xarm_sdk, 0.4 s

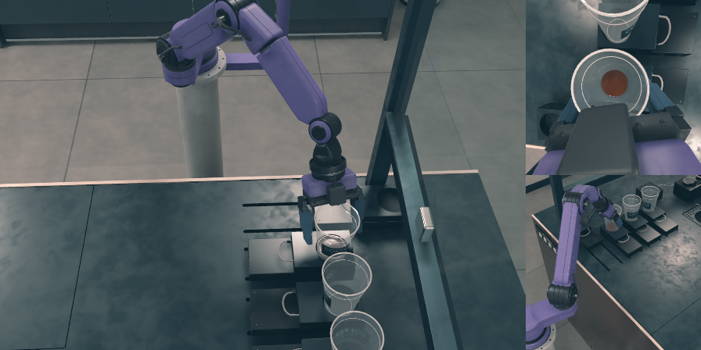R 567 289 999, 44 10 -89, 23 -97 0, 94. Camera 1213 103 1942, -64 4 -76, 5 100 1
arm.set_servo_cartesian([567.4, 288.5, 999.4, 179.8, -27.0, 13.4])
arm.set_gripper_position(849)

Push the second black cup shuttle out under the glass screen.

arm.set_servo_cartesian([525.4, 278.8, 1014.7, 179.8, -26.9, 13.5])
